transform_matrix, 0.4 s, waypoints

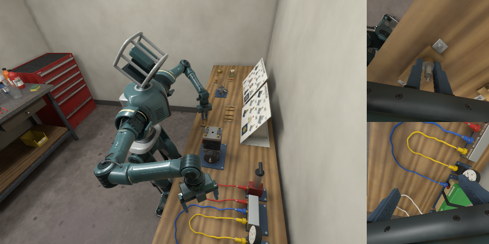R 452 -484 309, 12 -1 -99, 82 57 9, 110. L 293 353 38, 0 0 -100, 86 52 0, 21. Base. Camera 548 -825 992, -27 73 -63, 96 28 -9
right matrix: -0.566 0.816 0.121 0.452 0.821 0.570 -0.008 -0.484 -0.075 0.094 -0.993 0.309; gripper: 0.110
left matrix: -0.517 0.856 0.000 0.293 0.856 0.517 0.000 0.353 0.000 0.000 -1.000 0.038; gripper: 0.021
base: 0.000 0.000 0.000

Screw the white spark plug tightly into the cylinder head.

left matrix: -0.518 0.855 0.000 0.293 0.855 0.518 -0.001 0.353 -0.001 0.000 -1.000 0.041; gripper: 0.014
